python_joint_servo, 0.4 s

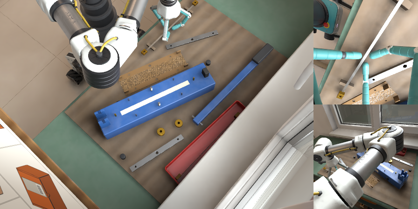R joints 101 28 -100 138 85 -83 118, 392 9 -5, 0 0 -100, 99 -13 0, 20, tips 0 -16 167, 14 8 167, -14 8 168. Torso joints 238. Base. Camera 818 -594 1136, -24 27 -93, 82 57 -5
arm.servo_j([1.767, 0.483, -1.745, 2.408, 1.490, -1.442, 2.060])
arm.gripper.move(0.020)
arm.move_thumb(0.000, -0.016, 0.167)
arm.move_index(0.014, 0.008, 0.167)
arm.move_middle(-0.014, 0.008, 0.168)
torso.move(0.238)
base.move(0.000, 0.000, 0.000)

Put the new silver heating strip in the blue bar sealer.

arm.servo_j([1.767, 0.484, -1.745, 2.409, 1.489, -1.441, 2.061])
arm.gripper.move(0.005)
arm.move_thumb(0.000, -0.007, 0.167)
arm.move_index(0.007, 0.004, 0.167)
arm.move_middle(-0.007, 0.004, 0.168)
